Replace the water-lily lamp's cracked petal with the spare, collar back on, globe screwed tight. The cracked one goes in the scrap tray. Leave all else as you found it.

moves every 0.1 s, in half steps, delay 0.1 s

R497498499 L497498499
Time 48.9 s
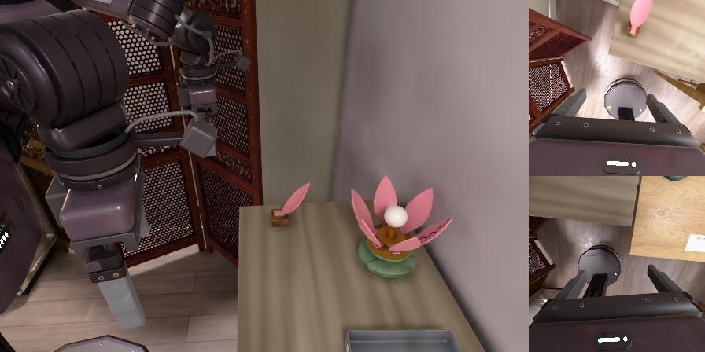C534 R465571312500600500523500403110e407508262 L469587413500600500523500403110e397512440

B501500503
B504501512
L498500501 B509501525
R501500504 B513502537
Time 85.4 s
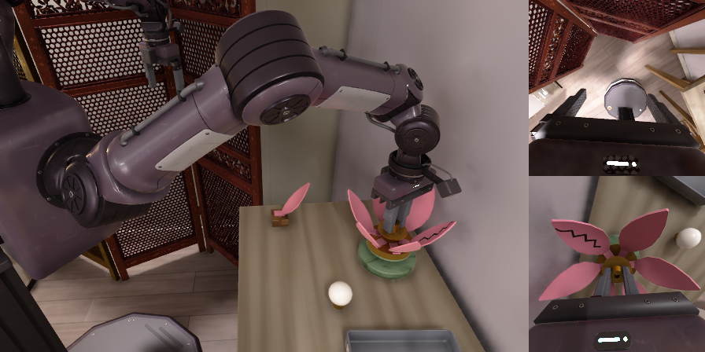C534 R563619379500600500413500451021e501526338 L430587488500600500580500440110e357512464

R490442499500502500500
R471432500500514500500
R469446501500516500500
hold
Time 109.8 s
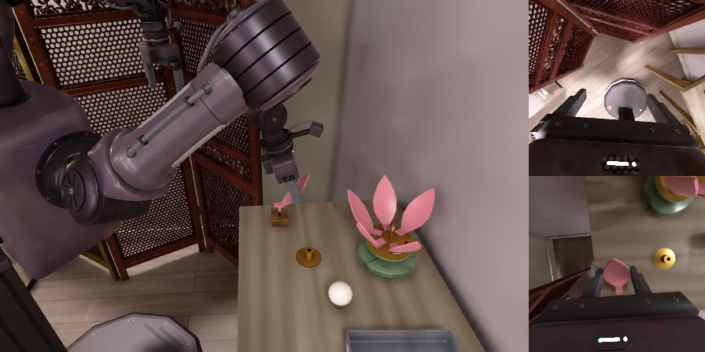C534 R518622411530595502504500400047e500524343 L430587488500600500580500440110e357512464

R501402494499520498500e473472492
R504398492499522498500e469470494
R523410480500526500500e458462494
R552430463500530500500e464470493
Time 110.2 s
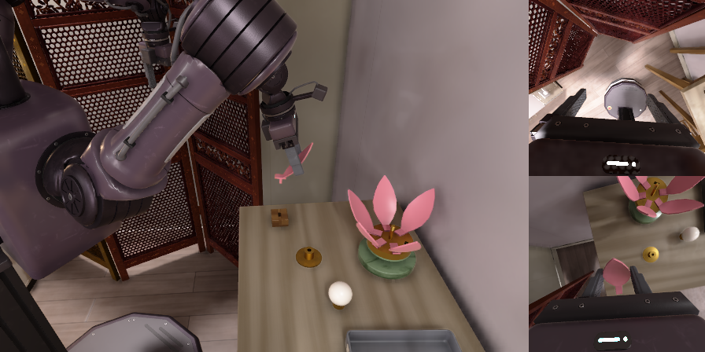C534 R519600410531595497489500401047e494518340 L430587489500600500580500440110e357512464

R571456448499534498500e476482497
R581480441499534498500e485488503
R585492441499532498500
R585496441498530497500
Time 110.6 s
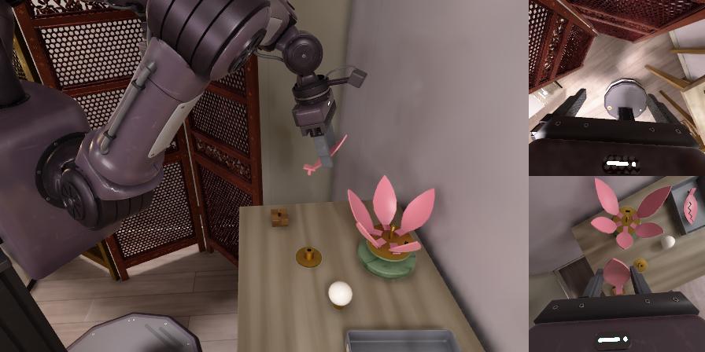C534 R535592398529595489464500407047e487513338 L430587489500600500580500440110e357512464

R584498439498526497500
R583498440498522497500
R583500440498520497500
R583500440501516497500
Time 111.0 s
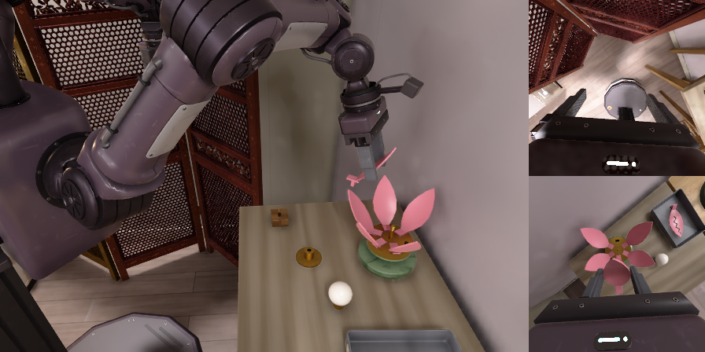C534 R555592385527594482447500415047e490515339 L430587488500600500580500440110e357512464

R582506443501512497500e514508524
R580516444498510497500
R567532453
R544558468499496498500
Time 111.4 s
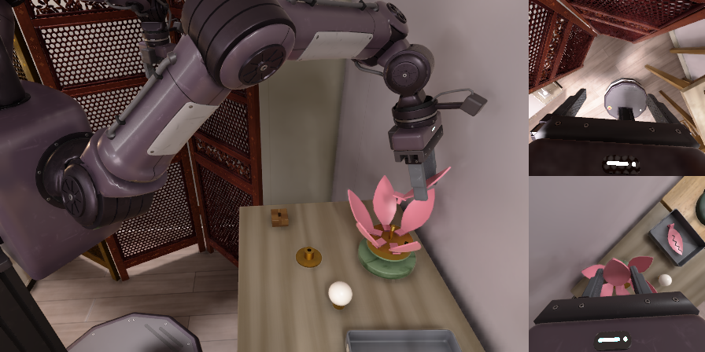C534 R574595372527594479439500421047e493517343 L430587488500600500580500440110e357512464

R522566483499488498500
R507552496502482499500e508510494
R498528501502484499500e498498501
R494508502
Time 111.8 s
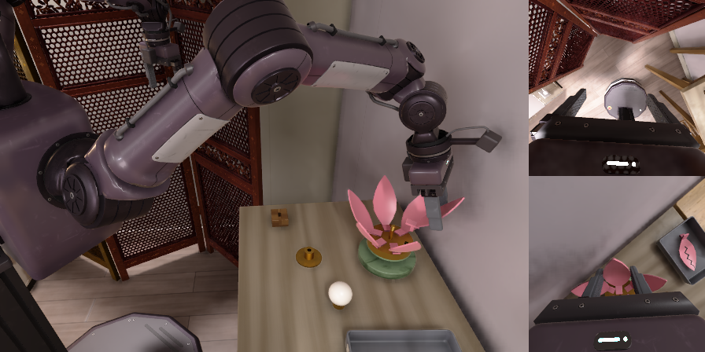C534 R579608369529594482447500415047e498522341 L430587488500600500580500440110e357512464

hold
hold
hold
R497514499
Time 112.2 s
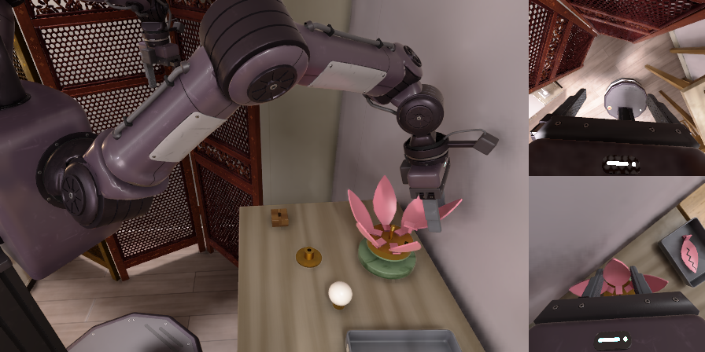C534 R579608369529594482448500414047e497521341 L430587489500600500580500440110e357512464

R497528499501500497500
R499530498
R498524501
R497518499
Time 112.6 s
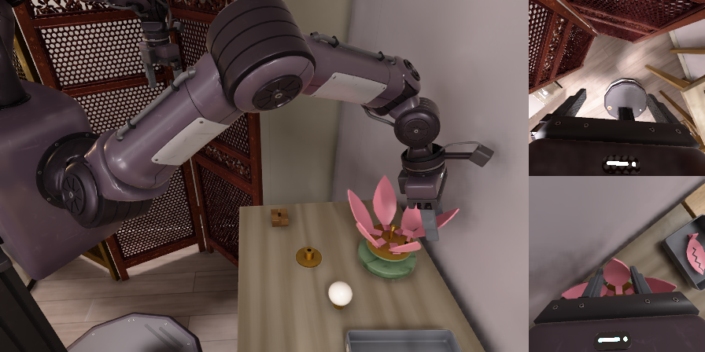C534 R579614369530594482448501414047e499523340 L430587488500600500580500440110e357512464

R497516499
R497514499
R496512501
R496510501
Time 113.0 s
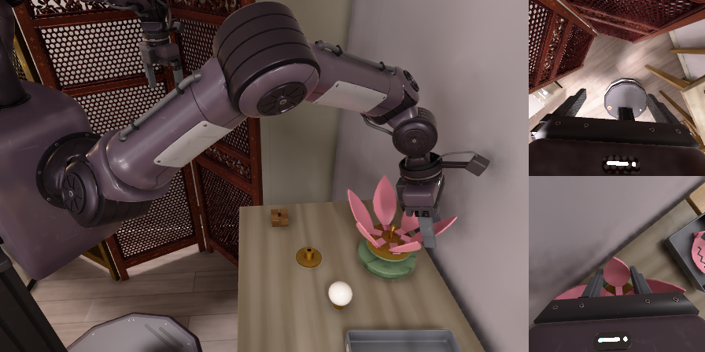C534 R579618369530594482448501414047e500525340 L430587488500600500580500440110e357512464

R497510499
hold
hold
hold
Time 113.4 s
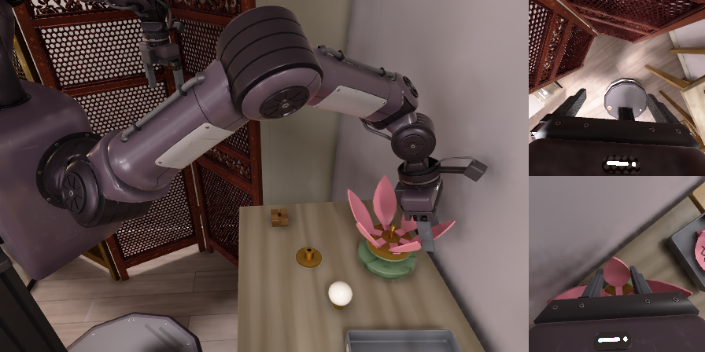C534 R579620369530594483448501414047e501526340 L430587488500600500580500440110e357512464

hold
R497498499500500500514
hold
hold
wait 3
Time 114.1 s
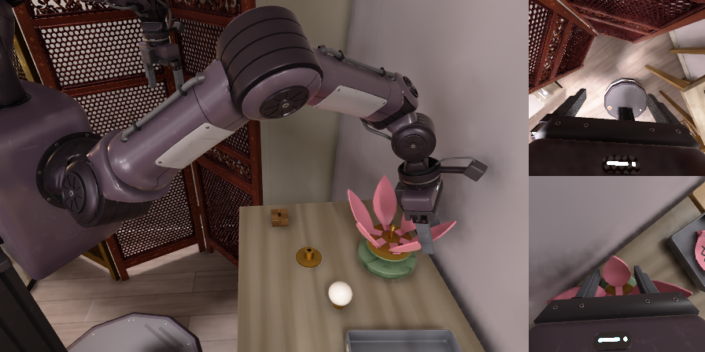C534 R579620369530594483448501414061e501526340 L430587488500600500580500440110e357512464

R497494499
R494480502
R489460502
R483434504
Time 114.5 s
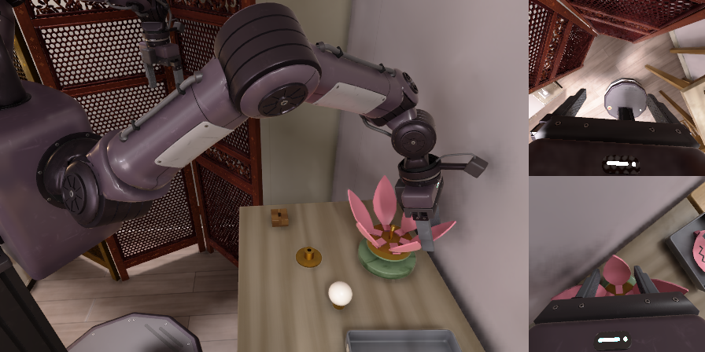C534 R578618370530594483448501414061e500525340 L430587488500600500580500440110e357512464

R472418509501502502500
R446428512504512507500
R418448514508520512479
R402470515510526515500
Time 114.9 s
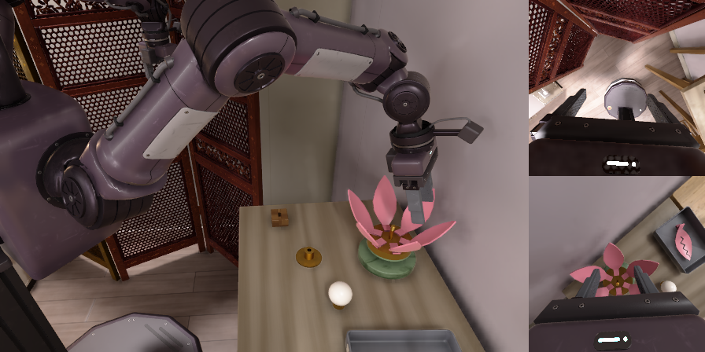C534 R569603372526595483443501418061e494518339 L430587489500600500580500440110e357512464

R395486515513528516500e486496464
R393496516513530516500e492506455
R391502517513530516500
R392510519514530514500e487510456
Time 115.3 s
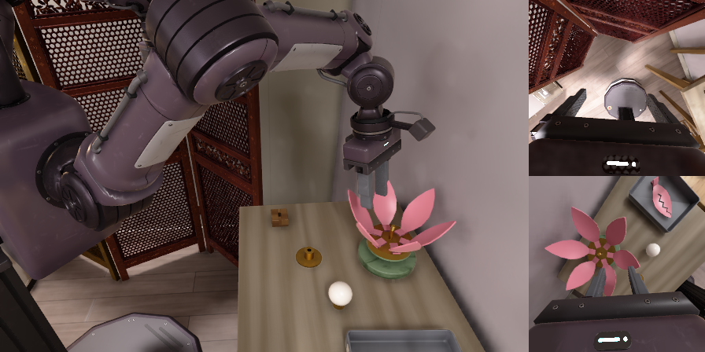C534 R547600376512599488427501432040e489516330 L430587488500600500580500440110e357512464

R397522518516528513500e486512454
R409546515513524513500
R428568512511520509500
R455582508508514504500
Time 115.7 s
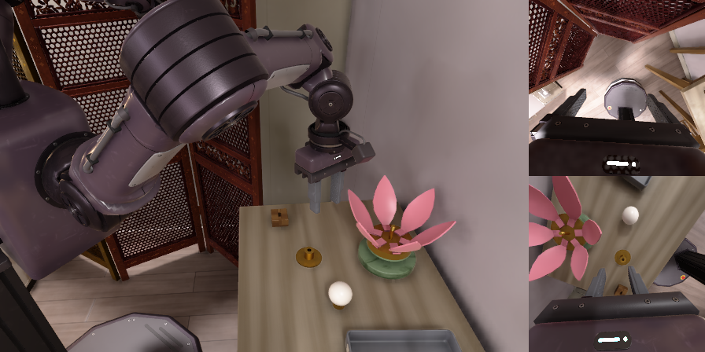C534 R526608379502600497415500448040e487520319 L430587488500600500580500440110e357512464

R479582504504506502500
R489562502
R494540499
R496518498
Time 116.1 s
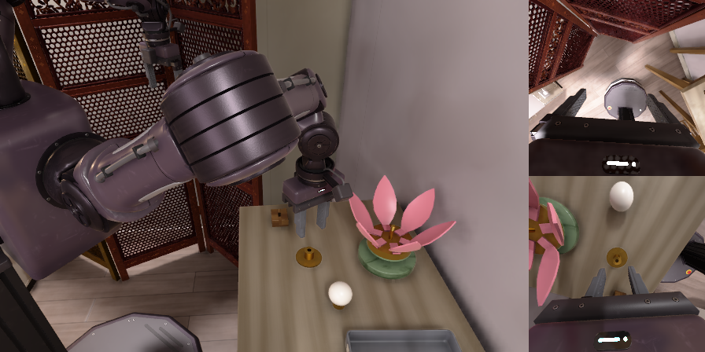C534 R522623380500600500412500452040e493529315 L430587489500600500580500440110e357512464

R496504498
hold
hold
R498518501
R498538501
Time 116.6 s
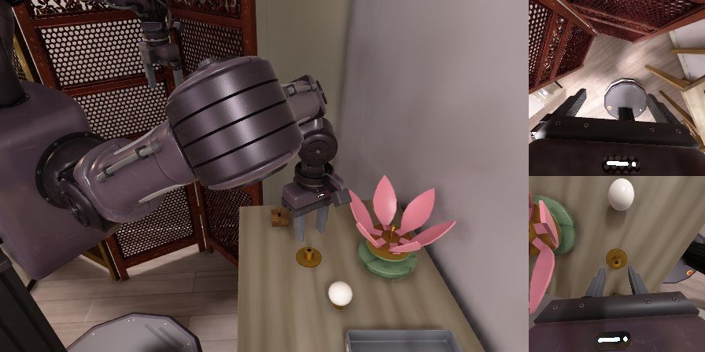C534 R522625380500600500413500452040e494530315 L430587488500600500580500440110e357512464

R498552501
R499558498
R497550499
R497534499
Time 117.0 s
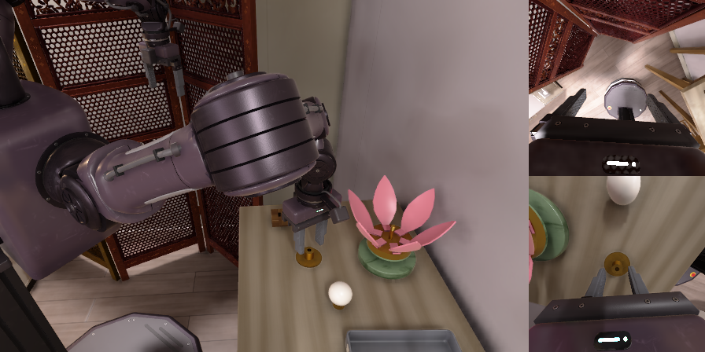C534 R522636380500600500413500452040e498534317 L430587488500600500580500440110e357512464

R497516499
hold
hold
R497496499501500502460
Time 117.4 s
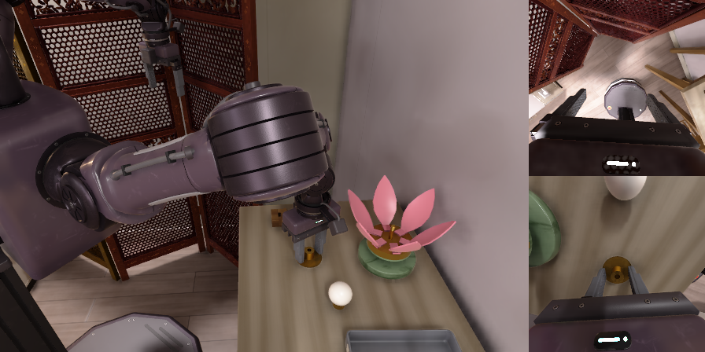C534 R522641380500600500413500452040e500537318 L430587488500600500580500440110e357512464

hold
hold
hold
hold
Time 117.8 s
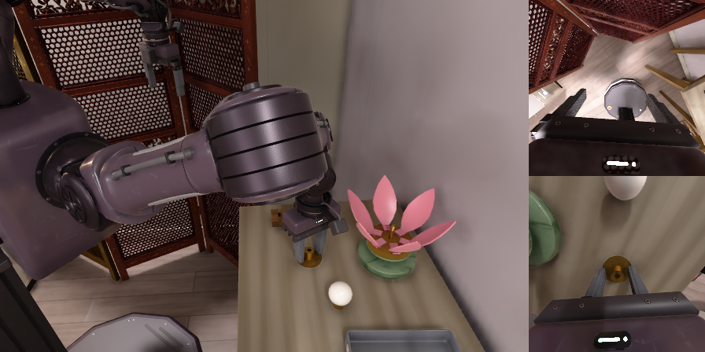C534 R522641381499600500413500452036e500537318 L430587488500600500580500440110e357512464

hold
hold
hold
R497482499
R497460499
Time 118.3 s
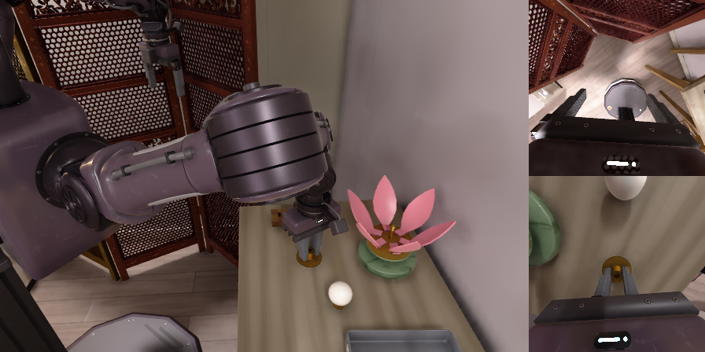C534 R522641381499600500413500452019e500537318 L430587488500600500580500440110e357512464

R496432498
R498410497
R499398498
R502398499
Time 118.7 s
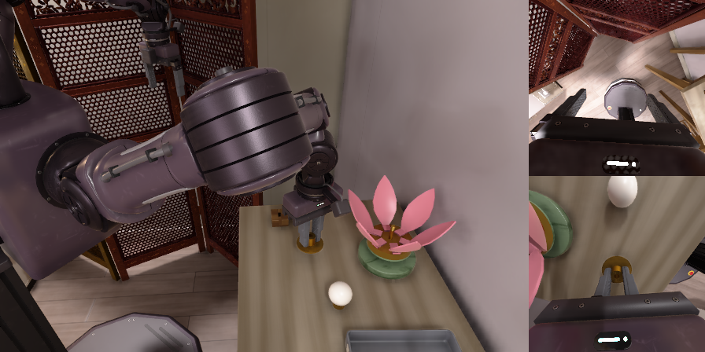C534 R522628380500600500413500452019e495531315 L430587488500600500580500440110e357512464

R516402499
R535408498
R560428496
R580450497
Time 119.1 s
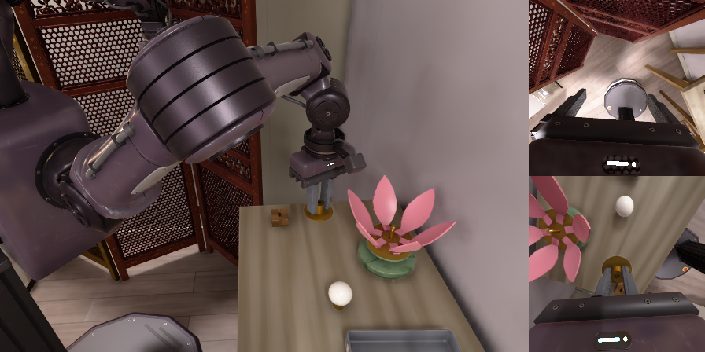C534 R526606380499600500412500452019e487522317 L430587488500600500580500440110e357512464

R593472496
R598492495
R598508495
R590522495
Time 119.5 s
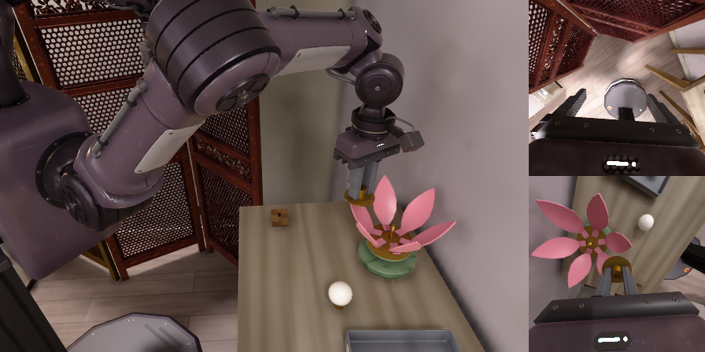C534 R546599379499600500413499452019e490518329 L430587489500600500580500440110e357512464

R569544495
R543562496
R519556497
R503540498
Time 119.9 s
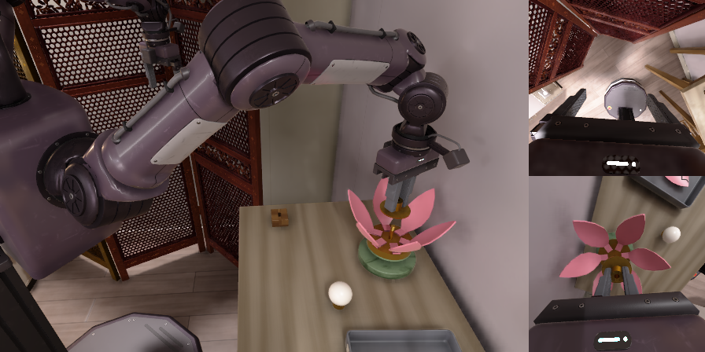C534 R563609379499600500413499451019e498523339 L430587489500600500580500440110e357512464

R494518499
hold
hold
R497498499
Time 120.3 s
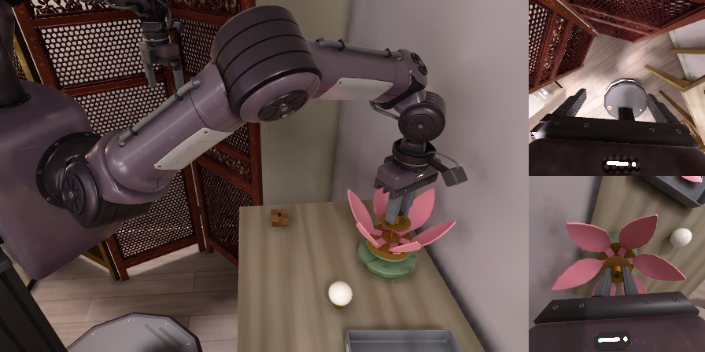C534 R563614379500600500413500452019e500525338 L430587488500600500580500440110e356512464

hold
R496504501
R496510501499500498500
R496510501
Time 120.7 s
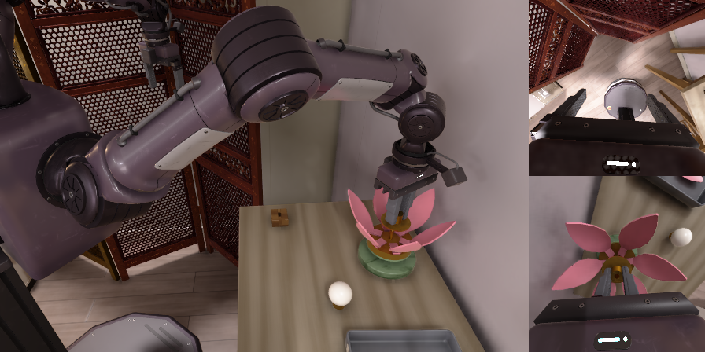C534 R563615379499600500412500452019e500525338 L430587488500600500580500440110e357512464

R496504501
R497502499
R497502499
R497502499
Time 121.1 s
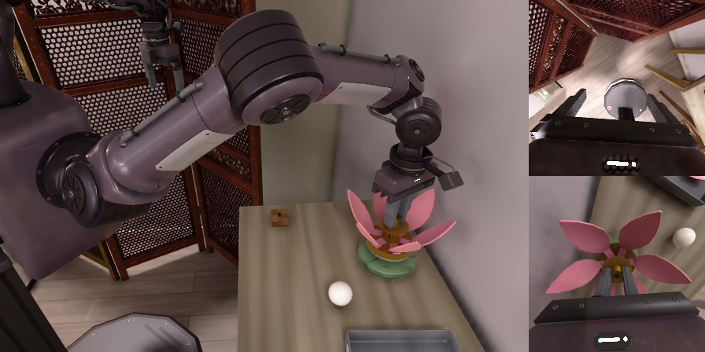C534 R563617379500600500413500452019e501526338 L430587488500600500580500440110e357512464

R497504499
R497506499
R497506499
hold
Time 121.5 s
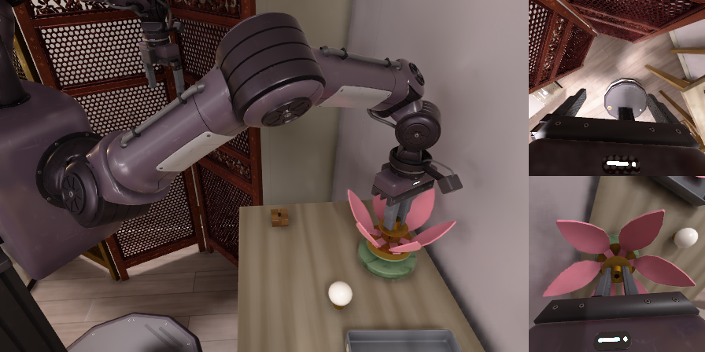C534 R563619379500600500413500452019e501527337 L430587488500600500580500440110e357512464

hold
hold
hold
R497508499
R497518499
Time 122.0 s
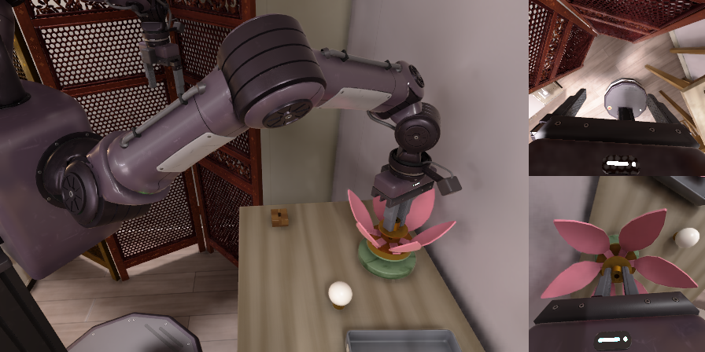C534 R563620379500600500413500452019e501527337 L430587488500600500580500440110e357512464

R497522499
R497518499
R497512499
R497508499502500499521
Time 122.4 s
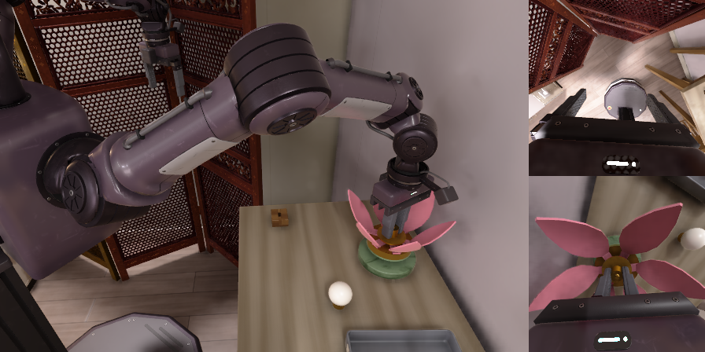C534 R563625379500600500413500452019e503529337 L430587488500600500580500440110e357512464

hold
hold
hold
hold
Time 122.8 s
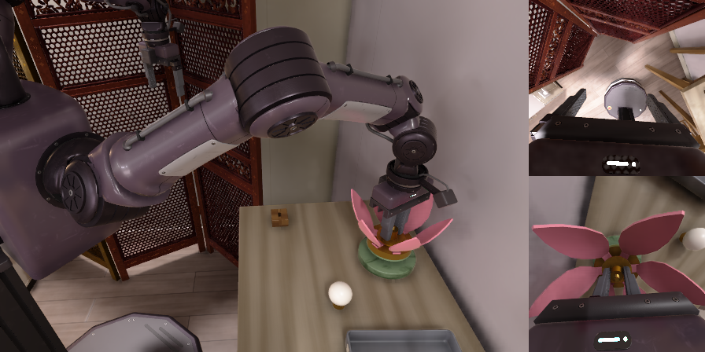C534 R563626379500600500413500452031e503530337 L430587488500600500580500440110e357512464

hold
hold
hold
R497478499
R497456499
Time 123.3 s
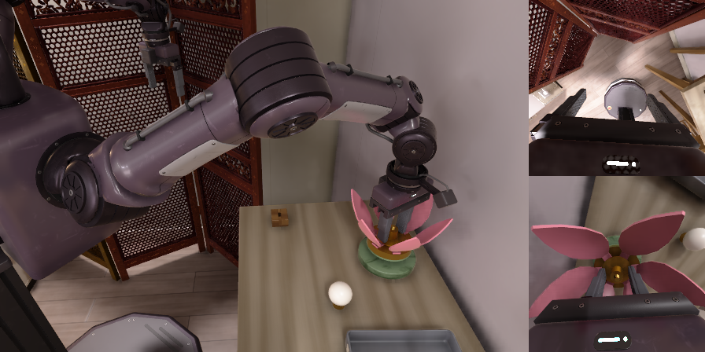C534 R563625379500600500413500452040e503530337 L430587488500600500580500440110e357512464

R496430498e485478510
R492412496500504500500e481472511
R480410484500526500500
R462422468501552502516
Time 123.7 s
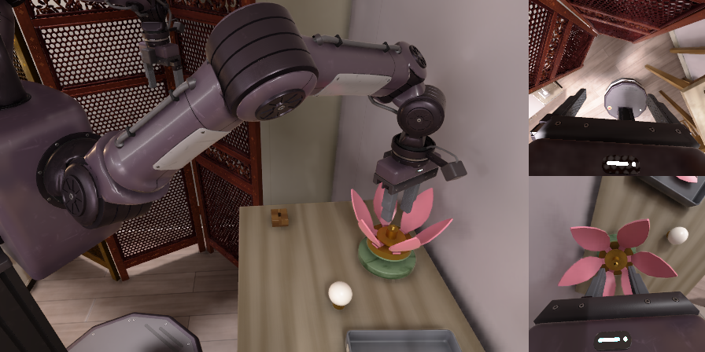C534 R562609378500600500411501455040e499524337 L430587489500600500580500440110e357512464

R446450452503572501500e466488438
R438474443503586501500e458492427
R435490442503590501500e453496426
R433498443504592499500e447500427
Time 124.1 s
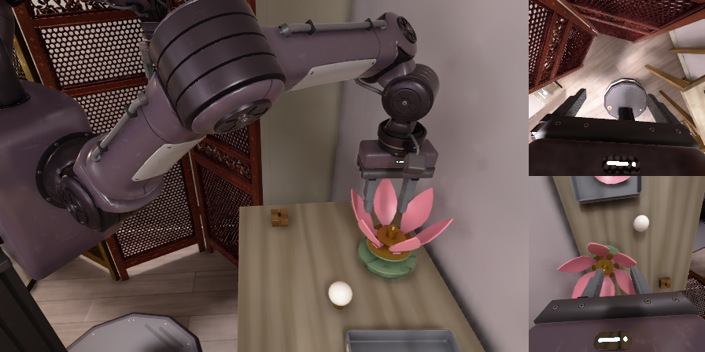C534 R551600367501600503401501512055e490521323 L430587488500600500580500440110e357512464

R433508443504592499500e443504430
R438518443503590498500e445512436
R447544449502578499500e463528441
R456570459502562499500
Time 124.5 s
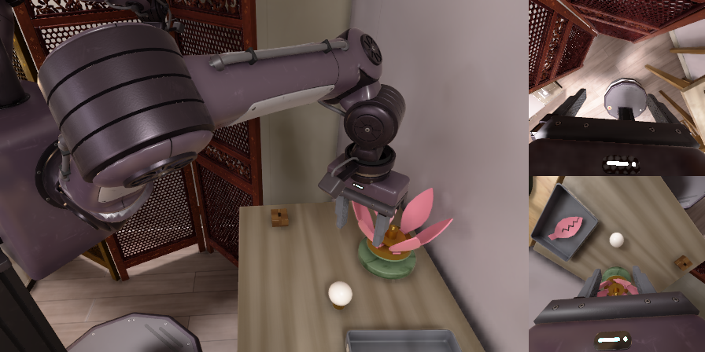C534 R537603355505600504431501572056e477522306 L430587488500600500580500440110e357512464

R472584476500540500500
R486584490500518500500
R493566497500506500500
R494542499
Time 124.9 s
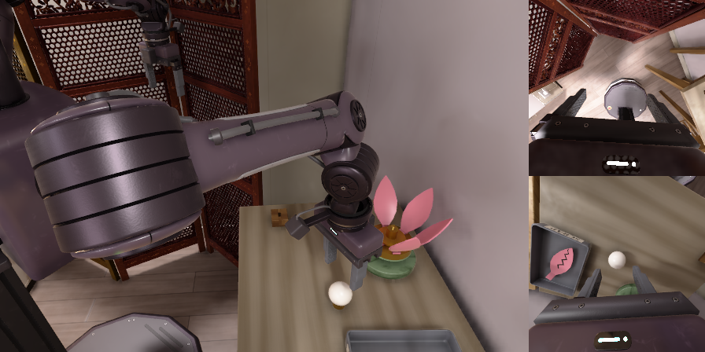C534 R532622350506600504451500587056e476531298 L430587488500600500580500440110e357512464

R497518499499500498500
R497504499
hold
hold
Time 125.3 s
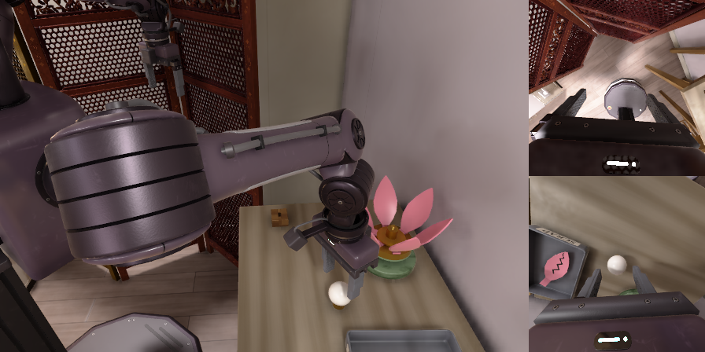C534 R532626350506600503452500588056e478532298 L430587488500600500580500440110e357512464

R500516500
R501538502
R504554502
R504558502
